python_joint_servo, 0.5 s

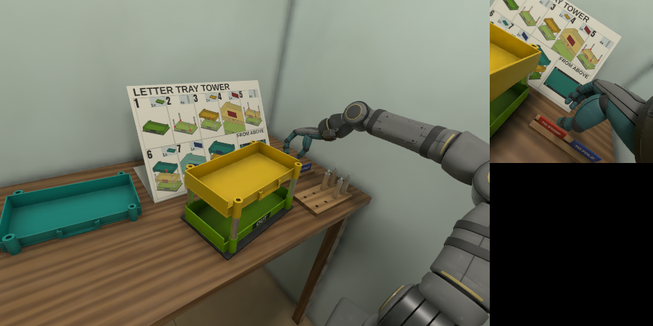R joints 106 42 85 91 -16 45 -15, 472 -262 103, 18 25 -95, 97 -19 14, 26, tips 13 20 105, 20 58 105, 6 59 105. Torso joints 327. Camera 172 360 450, 52 -68 -51, -75 -66 12
arm.servo_j([1.847, 0.740, 1.492, 1.591, -0.278, 0.780, -0.255])
arm.gripper.move(0.026)
arm.move_thumb(0.013, 0.020, 0.105)
arm.move_index(0.020, 0.058, 0.105)
arm.move_middle(0.006, 0.059, 0.105)
torso.move(0.327)

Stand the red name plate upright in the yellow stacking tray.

arm.servo_j([1.871, 0.755, 1.474, 1.680, -0.291, 0.675, -0.270])
arm.move_index(0.020, 0.059, 0.105)
arm.move_middle(0.005, 0.058, 0.105)
